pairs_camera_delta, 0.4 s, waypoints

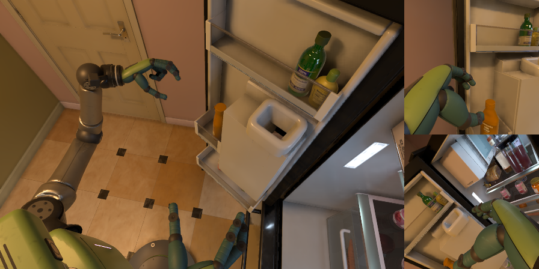R 7 139 390, 17 -75 64, 99 12 -11, 96, tips 15 -12 123, 21 106 124, 4 106 125, -13 107 122, -28 104 102. L -97 -144 673, 79 51 34, -58 80 16, 54, tips 15 -13 124, 23 -81 125, 7 -81 125, -10 -40 66, -21 -39 60. Camera 1901, -2 -52 -86

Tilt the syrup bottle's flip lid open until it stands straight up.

R: position x=+0 y=+0 z=+0 | L: position x=+37 y=+12 z=+11 rotation rx=+14.3 ry=-4.2 rz=+8.8 grip=+1 thumb thumb_x=+0 thumb_y=+0 thumb_z=+0 index index_x=+0 index_y=+0 index_z=+0 middle middle_x=+0 middle_y=+0 middle_z=+0 ring ring_x=+0 ring_y=+0 ring_z=-1 little little_x=+0 little_y=+0 little_z=+0
